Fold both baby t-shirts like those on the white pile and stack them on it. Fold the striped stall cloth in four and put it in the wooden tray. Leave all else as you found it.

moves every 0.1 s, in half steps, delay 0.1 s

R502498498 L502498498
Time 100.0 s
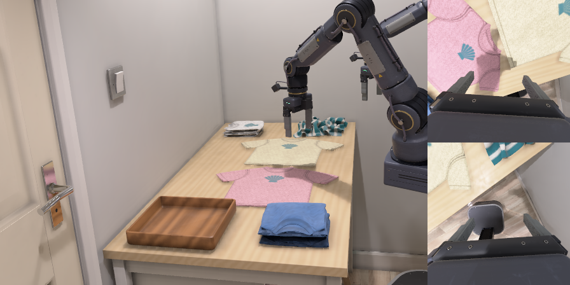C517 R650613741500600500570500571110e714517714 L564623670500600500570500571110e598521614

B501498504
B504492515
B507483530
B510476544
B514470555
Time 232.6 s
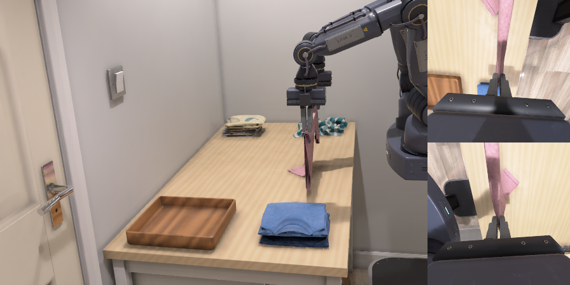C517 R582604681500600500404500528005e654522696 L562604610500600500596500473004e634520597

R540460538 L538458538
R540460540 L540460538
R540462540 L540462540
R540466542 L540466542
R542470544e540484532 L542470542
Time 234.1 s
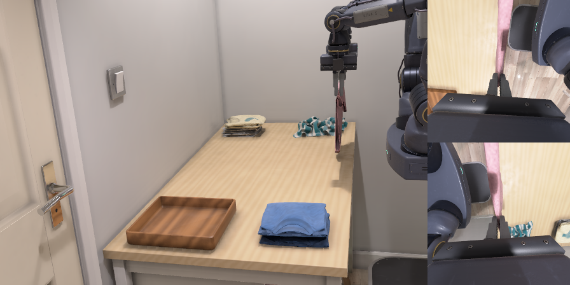C517 R614587714500600500404500528005e687511732 L594586644500600500596500473004e656515597

R544496546 L544498546
R544498546 L544498546
R544498546 L542498546
R538498542 L538498542
R532498536e522532562 L534498534
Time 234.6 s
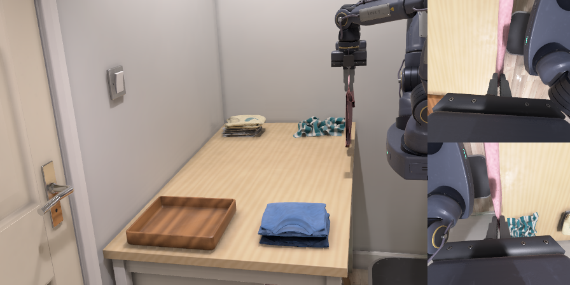C517 R626586727500600499404500528005e698517753 L606586657500600500596500473004e655515597

R524498524 L524498522
R516498514 L516498514
R508498506 L508500506
L502500502
hold
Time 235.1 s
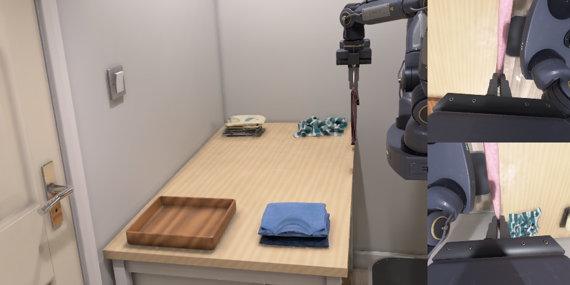C517 R630586732500600500404500528005e702522764 L610586662500600500596500473004e653515597

hold
hold
hold
R502500498 L502500498
L502500496
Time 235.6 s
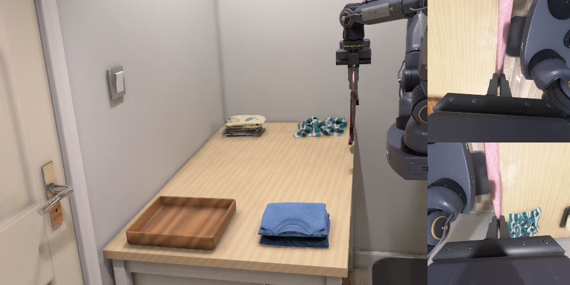C517 R630586732500600500404500528005e702522763 L610586662500600500596500473004e653515597

R502500498
hold
hold
hold
hold
hold
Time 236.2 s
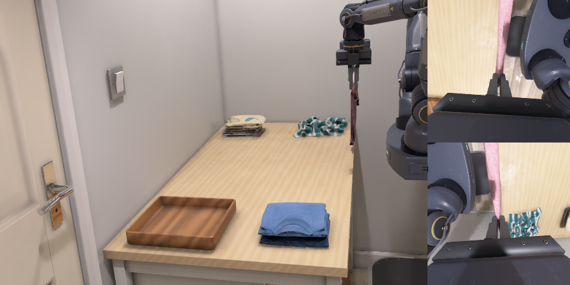C517 R630586732500600500404500528005e702522763 L610586661500600500596500473004e653515597

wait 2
R498504500 L498504500
R494510500 L494512500
R488520502502500500500 L488520502500502500500
R482526504 L480528504
R472526506 L470528508
R462524508 L462524510
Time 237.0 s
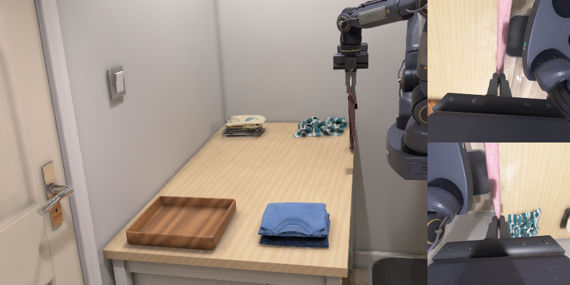C517 R628591733500600501404500528005e700519758 L607591662500600500596500472004e650515599

R454522512 L454522512
R452520514 L452520512
R454520514 L454522512
R458524512 L458524512
R458526512e442494442 L460526512
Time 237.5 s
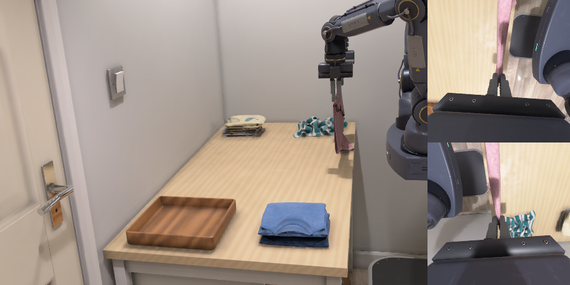C517 R615597736501600500404501528005e689512738 L595597665500600500596500472004e637517603

R458528512e442500450 L460528512
R462530510e442504462 L462532512
R462532512 L462532512
R462534512 L462532512
R462534512 L462532510
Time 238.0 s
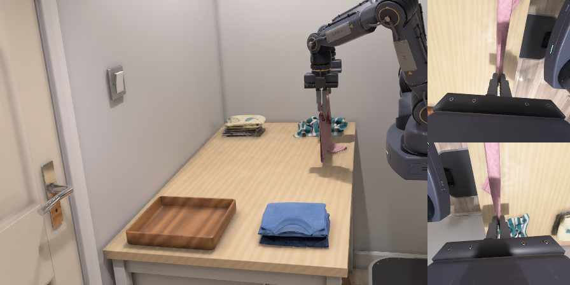C517 R604605739501600501404501528005e672512725 L583606669500600500596500472004e625520608

R464532512 L462532510
R462532512 L462532512
R464532510 L462532510
R464532510 L462532510e458528514
R462532510500500500500 L462532510500500500500
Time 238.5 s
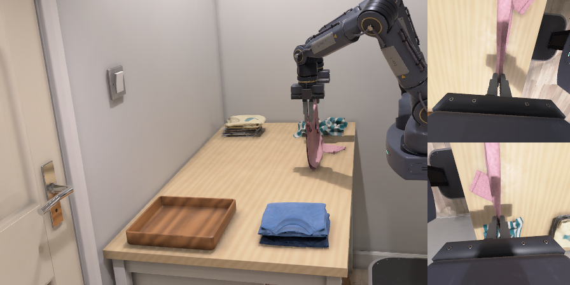C517 R593615742501600501404501528005e657516722 L572615672500600500596500472004e614525613

R462532510 L464532512
R464530512498500498500e446528496 L464532512500500500500
R464530512 L464530512498500498500
R462532512 L462532510
R462532510500498498500 L462532510500500498500
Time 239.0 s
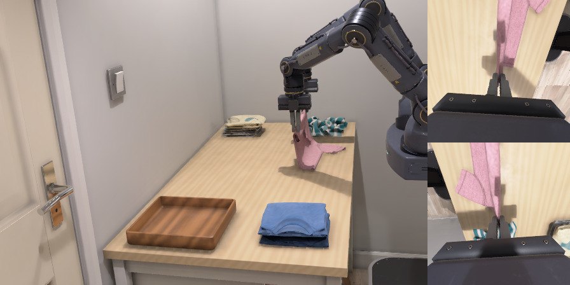C517 R582624745502600500404502528005e643524721 L561624675502600499596498472004e603533618

R464532510 L462532510500500498500
R464532510500500498500 L464532510
R464532512 L466532512500500498500
R464534512498500498500 L464532512
R464532512 L462532510500500498500
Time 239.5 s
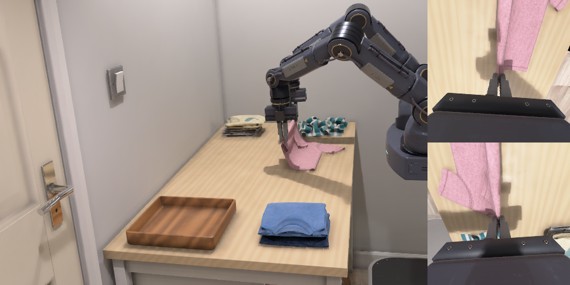C517 R571634748504600500404504527005e630533723 L551634678505600499596495472004e594543624

R464532510500500498500 L464532510498500498500
R464532510500500498500 L464532510
R464532510498500498500e460552506 L464530512500500498500
R462532512498500498500 L464532512
R464532512500500496500 L462532510498500498500
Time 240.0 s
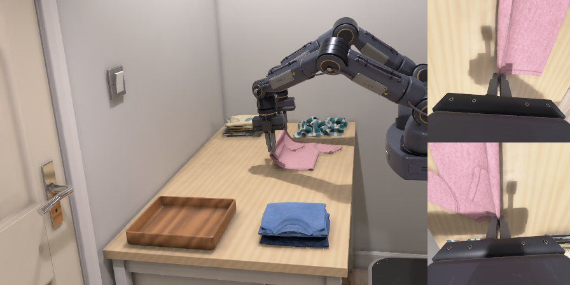C517 R560643752507600498404508527005e619546726 L540643681507600498596492472004e586554630

R464532512 L462532510498500496500
R464532510500500498500 L464532512
R468528508498500498500 L468528510500500498500
R474524508498500498500 L474524508498500498500
R482516506500500498500 L482516504
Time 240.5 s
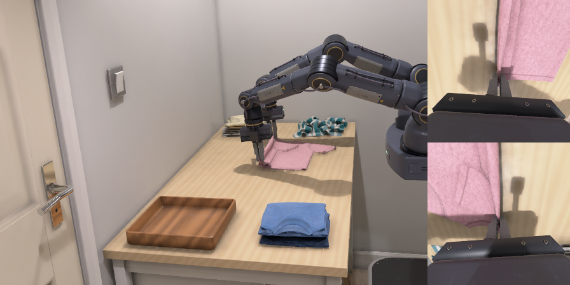C517 R550652755511599497404511527005e611561730 L530652684511599497595489472004e581568639

R490510504 L490510502500500500500
hold
hold
R502498500 L502498500
hold
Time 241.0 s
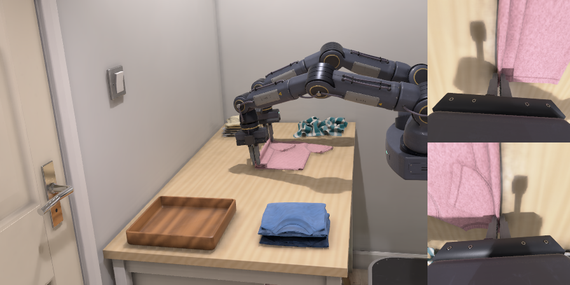C517 R547655756512599497404512527005e609567732 L527655685511599496595488472004e580573642

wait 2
R500498500500500500504 L502498500500500500510
R498498500500502500518 L500498500500500500518
R496498502500502502500 L496498502
R494498502500500504529 L494498502502500502530
R490498504500500506500 L492498504502500506500
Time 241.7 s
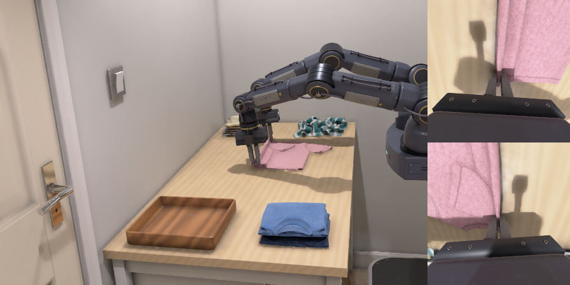C517 R546655756511599497405512528011e609568732 L526655685511599496595488472016e580574642

R488496504502500510510 L488496504502500510506
R486492504504500514500 L486492504504500514500
R486484502504500514500 L486486504506500514500
R492482502502500510500 L490480502504500510500
R498480502 L498480500
